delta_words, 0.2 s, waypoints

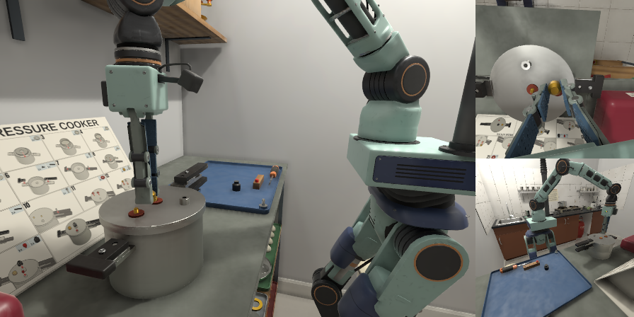R -145 142 384, 0 100 -1, 5 -1 -100, 24. Base. Camera 1124, 0 23 97, 100 -2 0

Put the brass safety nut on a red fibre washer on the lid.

R left 14 down 6 near 2 tipaway 0 close 24 B499500500
